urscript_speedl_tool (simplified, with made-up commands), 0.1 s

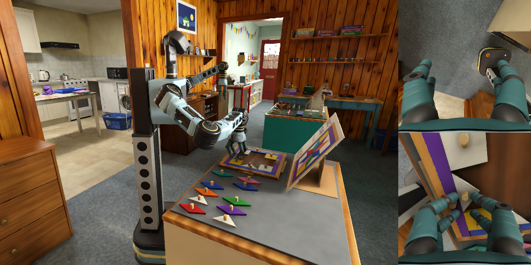R 196 464 1046, -2 100 3, 76 4 -65, 20, tips 19 -18 131, 19 18 131, -19 18 131, -19 -18 131. L 177 244 1636, 0 100 0, -6 0 -100, 112, tips 19 66 131, 19 -66 131, -19 -66 131, -19 66 131. Base. Camera 504, 0 31 95, 100 0 0

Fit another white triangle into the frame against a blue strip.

right: speedl(in_tool([-0.055, 0.021, -0.119, 0.00, 0.00, 0.22]), a=5)
right: rq_move(210)
right: set_thumb([0.000, 0.000, 0.000])
right: set_index([0.000, 0.000, 0.000])
right: set_middle([0.000, 0.000, 0.000])
right: set_ring([0.000, 0.000, 0.000])
left: speedl(in_tool([0.000, 0.000, 0.000, 0.00, 0.00, 0.00]), a=5)
left: rq_move(0)
left: set_thumb([0.000, 0.000, 0.000])
left: set_index([0.000, 0.000, 0.000])
left: set_middle([0.000, 0.000, 0.000])
left: set_ring([0.000, 0.000, 0.000])
set_base([0.000, 0.000, 0.00])
